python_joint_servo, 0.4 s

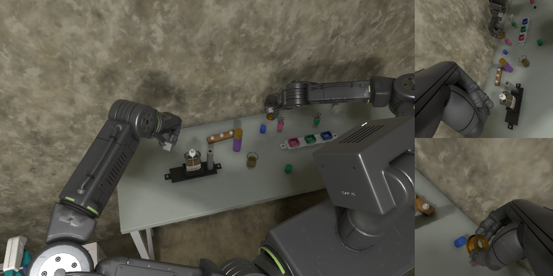R joints 99 51 -110 106 55 -63 77, 574 -226 1051, -1 0 -100, 99 -17 -1, 18, tips 13 23 104, 19 54 105, 4 55 105, -8 36 47, -18 35 43. L joints 132 62 -111 112 120 -62 -10, 459 185 1255, 0 0 -100, -54 84 0, 0, tips 17 -37 67, 14 -40 105, 5 -37 63, -8 -34 56, -18 -33 50. Torso joints 812. Base. Camera -35 338 1902, 56 -29 -78, -45 -89 0
right.servo_j([1.733, 0.896, -1.915, 1.853, 0.967, -1.106, 1.336])
right.gripper.move(0.018)
right.move_thumb(0.013, 0.023, 0.104)
right.move_index(0.019, 0.054, 0.105)
right.move_middle(0.004, 0.055, 0.105)
right.move_ring(-0.008, 0.036, 0.047)
right.move_little(-0.018, 0.035, 0.043)
left.servo_j([2.312, 1.084, -1.942, 1.954, 2.095, -1.078, -0.183])
left.gripper.move(0.000)
left.move_thumb(0.017, -0.037, 0.067)
left.move_index(0.014, -0.040, 0.105)
left.move_middle(0.005, -0.037, 0.063)
left.move_ring(-0.008, -0.034, 0.056)
left.move_little(-0.018, -0.033, 0.050)
torso.move(0.812)
base.move(0.000, 0.000, 0.000)

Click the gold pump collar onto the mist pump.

right.servo_j([1.731, 0.894, -1.916, 1.855, 0.956, -1.108, 1.342])
right.gripper.move(0.004)
right.move_thumb(0.014, 0.040, 0.099)
right.move_index(0.018, 0.045, 0.102)
right.move_middle(0.005, 0.047, 0.101)
right.move_ring(-0.009, 0.036, 0.047)
left.servo_j([2.312, 1.082, -1.943, 1.953, 2.095, -1.078, -0.182])
left.move_index(0.014, -0.041, 0.106)
left.move_middle(0.005, -0.037, 0.064)
base.move(-0.014, 0.015, 0.231)
